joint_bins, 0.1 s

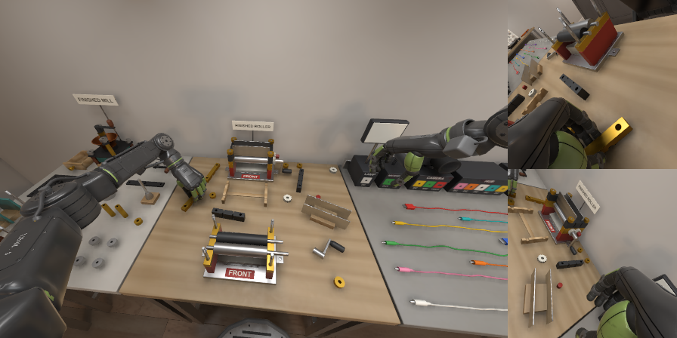R joints 103 77 -86 112 95 -67 7, 455 -307 234, 0 0 -100, 87 50 0, 39, tips 15 20 125, 21 74 125, 4 74 125, -13 75 122, -28 77 109. L joints 70 39 -74 54 112 -93 -104, 512 270 18, 0 0 -100, 45 89 0, 15, tips 15 -30 124, 21 -60 126, 4 -59 126, -12 -57 122, -28 -57 110. Torso joints 435. Base. Camera 106 6 550, 74 6 -67, 8 -100 0

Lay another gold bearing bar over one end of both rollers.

128 128 128 128 128 128 128 105 128 128 128 128 128 128 128 128 128 128 128 128 128 128 128 128 128 128 128 128 128 128 1 128 125 127 128 129 127 128 129 128 128 128 128 128 128 128 128 128 128 128
